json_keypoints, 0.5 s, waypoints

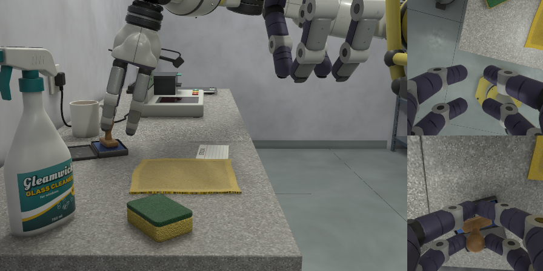R 868 -18 73, 26 3 -97, -11 99 0, 0, tips 29 -10 234, 29 13 234, -29 27 234, -29 -26 235. L 523 427 251, 0 0 -100, 21 -98 0, 24, tips 29 25 235, 29 -25 235, -29 -25 235, -29 25 235. Camera 677 996 291, -1 -97 -24, -100 1 0
{"right": {"points": [837.1, -21.1, 188.6, 869.3, -27.9, 72.7, 867.1, -8.0, 72.7], "thumb": [29.5, -9.7, 234.0], "index": [29.5, 12.9, 234.1], "middle": [-29.5, 26.7, 234.1], "ring": [-29.5, -26.5, 234.5]}, "left": {"points": [523.2, 426.6, 371.2, 527.9, 405.2, 251.2, 518.6, 448.0, 251.2], "thumb": [29.5, 24.7, 234.6], "index": [29.5, -24.6, 234.7], "middle": [-29.5, -24.6, 234.7], "ring": [-29.5, 24.6, 234.8]}}

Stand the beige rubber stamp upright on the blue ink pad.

{"right": {"points": [837.1, -21.1, 188.7, 871.5, -47.9, 72.9, 865.0, 12.0, 72.8], "thumb": [29.5, -35.2, 234.1], "index": [29.5, 34.3, 234.9], "middle": [-29.5, 33.9, 234.2], "ring": [-29.5, -34.5, 234.4]}, "left": {"points": [523.1, 426.6, 371.3, 527.7, 405.5, 251.3, 518.6, 447.8, 251.3], "thumb": [29.5, 24.4, 235.0], "index": [29.5, -24.5, 234.9], "middle": [-29.5, -24.5, 234.9], "ring": [-29.5, 25.1, 234.9]}}
